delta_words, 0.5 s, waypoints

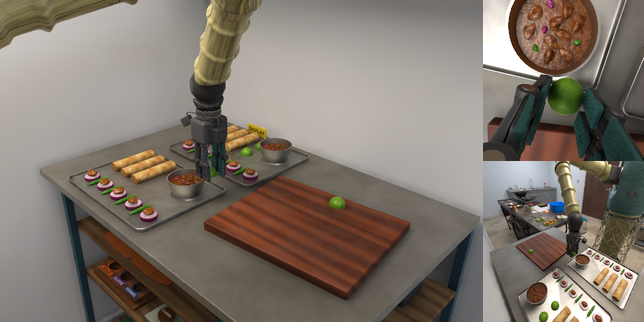R -82 545 1084, 0 100 0, 75 0 66, 38. Base. Camera 639, 0 43 90, 100 0 0

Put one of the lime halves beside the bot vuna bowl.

R left 156 down 13 away 70 ccw 24 close 2 B500500500
